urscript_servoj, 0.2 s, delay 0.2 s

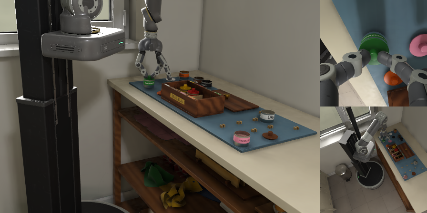R joints -51 44 32 119 -54 35 83, 153 446 83, -1 -1 -100, 91 41 -1, 9, tips 0 -17 175, 30 98 176, 0 15 177, -30 95 176. Torso joints 885. Base. Camera 737 -1137 516, -30 90 -33, 94 33 4
servoj([-0.8821, 0.7616, 0.5517, 2.0813, -0.9390, 0.6107, 1.4406])
rq_move(240)
set_thumb([0.000, -0.017, 0.175])
set_index([0.030, 0.098, 0.176])
set_middle([0.000, 0.015, 0.177])
set_ring([-0.030, 0.095, 0.176])
set_torso([0.885])
set_base([0.000, 0.000, 0.0000])

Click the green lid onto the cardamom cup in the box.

servoj([-0.5992, 0.5801, 0.6711, 2.1687, -0.8398, 0.6976, 1.2296])
rq_move(255)
set_thumb([0.000, -0.002, 0.168])
set_index([0.030, 0.097, 0.176])
set_middle([0.000, -0.009, 0.166])
set_ring([-0.030, 0.094, 0.177])
set_torso([0.886])
